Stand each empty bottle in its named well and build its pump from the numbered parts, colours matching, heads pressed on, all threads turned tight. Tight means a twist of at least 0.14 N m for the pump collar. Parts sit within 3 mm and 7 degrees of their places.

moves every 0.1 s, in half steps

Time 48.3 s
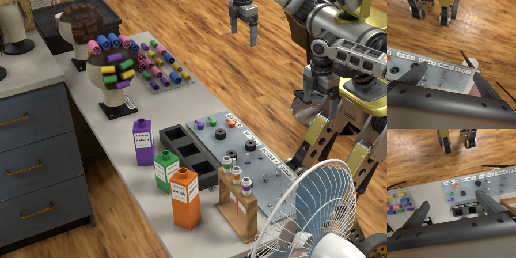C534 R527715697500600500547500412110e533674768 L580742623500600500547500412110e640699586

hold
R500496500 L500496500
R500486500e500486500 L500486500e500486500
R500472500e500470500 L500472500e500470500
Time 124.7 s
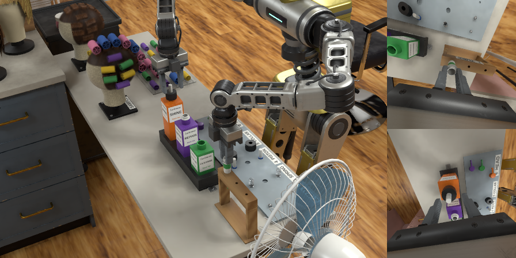C534 R467741662500600500585500552050e469669733 L507750577500600500544500410020e576688558

R555522467502430500485 L500450500
R567536462500414500500 L500412500500500500496
R571542462500406500500 L498386502
R569544474500402500500 L496396508
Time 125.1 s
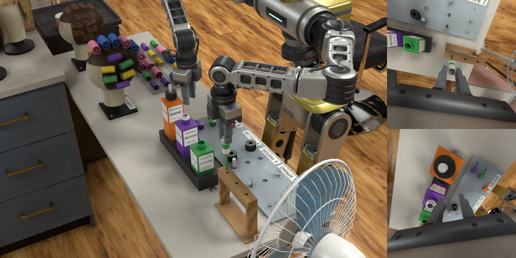C534 R482749654500600501535499594035e469672723 L506730577500600500544500410020e576682558

R566546488500402500500 L491424522500500500500
R558546506500402498500 L470460561e456476513
R551544521500402498500 L451488599e427478524
R545546535498402498500e496516506 L441510622e409490534
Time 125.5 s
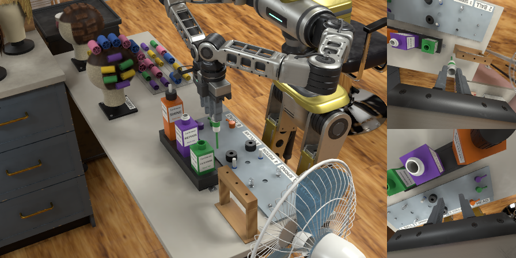C534 R494759657500600500462500593035e468677719 L499722592500600500544500410020e566676562

R541546547500402500500e496512512 L441524626e403500543
R541544551500402500500e496514514 L449532607e417506542
R541544551500402500500e496516512 L460532579e437506538
R539546553500402500500e498516508 L477528547
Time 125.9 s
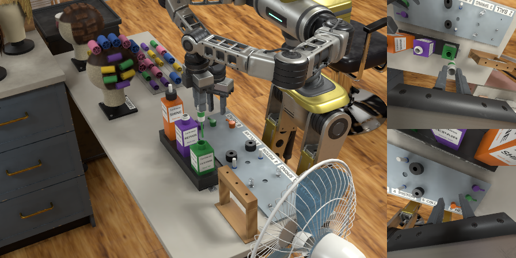C534 R503769668499600500410499543035e468680721 L489729613500600500544500410020e548677571

R539546553500400500500e498512504 L491522520
R539546551500402498500 L498514504
R539546551502406498500 L500508500
R533548545502418500500e498544506 Le500502500
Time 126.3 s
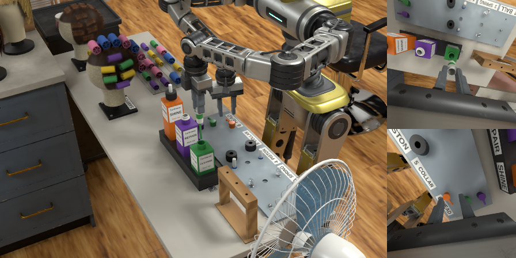C534 R511778678500600500402500480035e467684721 L488732615500600500544500410020e546678572

R525544533500436500500e499564522
R517536522500462500500e501558522
R506526510500482500500e502538514
R502518502e502526510
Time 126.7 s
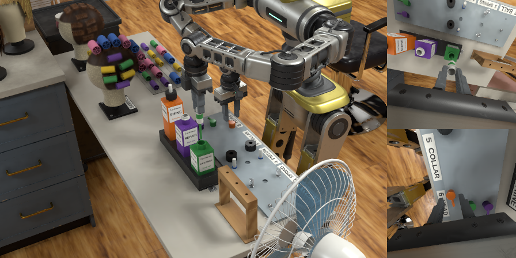C534 R514786683500600500414500448035e467696725 L488732615500600500544500410020e546678572

R500510500e502520510
Re500512510
hold
hold
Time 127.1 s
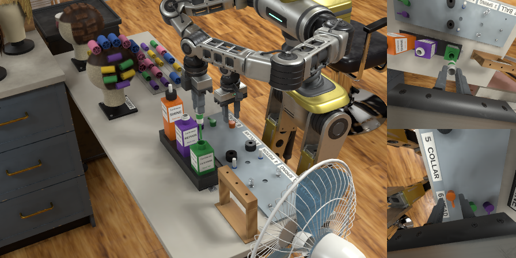C534 R514787683500600500414500449035e468698726 L488732615500600500544500410020e546678572

L500518500
L500540500
L500568500
L498584500
